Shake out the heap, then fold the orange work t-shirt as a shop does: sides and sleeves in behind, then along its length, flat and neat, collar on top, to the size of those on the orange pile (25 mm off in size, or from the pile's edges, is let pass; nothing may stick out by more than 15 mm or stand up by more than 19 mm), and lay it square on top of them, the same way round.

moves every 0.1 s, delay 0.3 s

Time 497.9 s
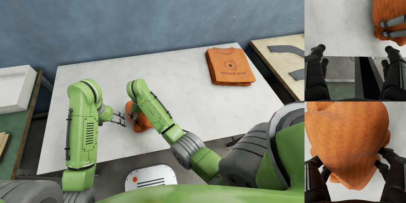C561 R484684332500600500424500435090t518447647i518553647m482553647r482447647e531626271 L449651305500600500598500518126t518574647i518426647m482426647r482574647e449611231 E490560

Ri500495500
Rt500502500i500495500m500495500r500505500
Rt500503500i500495500m500495500r500505500
Rt500504500i500495500m500495500r500505500
Ri500495500m500495500r500505500
Rt500504500i500495500m500495500r500505500
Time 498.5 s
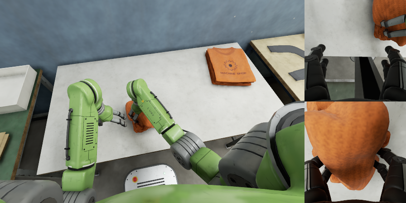C561 R484684332500600500424500435078t518452647i518546647m482546647r482454647e531626271 L449651305500600500598500518126t518574647i518426647m482426647r482574647e449611231 E490560

Rt500504500i500495500m500495500r500505500
Rt500505500i500495500m500495500r500505500
Rt500505500i500495500m500495500r500505500
Rt500505500i500495500m500495500r500505500
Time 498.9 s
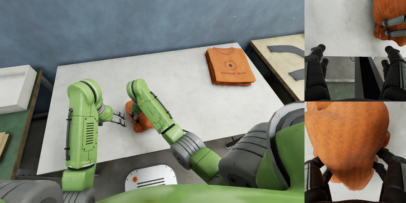C561 R484684332500600500424500435069t518456647i518541647m482540647r482459647e531626271 L449651305500600500598500518126t518574647i518426647m482426647r482574647e449611231 E490560

Rt500505500i500495500m500495500r500505500
Rt500505500i500495500m500495500r500505500
Rt500505500i500495500m500495500r500505500
Rt500505500i500495500m500494500r500505500
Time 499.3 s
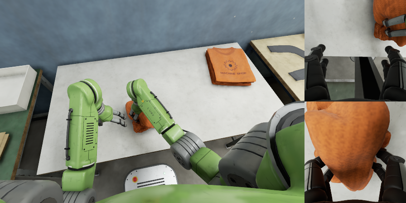C561 R484684332500600500424500435059t518461647i518537647m482535647r482463647e531626271 L449651305500600500598500518126t518574647i518426647m482426647r482574647e449611231 E490560

Rt500505500i500495500m500494500r500506500
Rt500505500i500495500m500494500r500506500
Rt500506500i500495500m500494500r500506500
Rt500506500i500495500m500494500r500506500
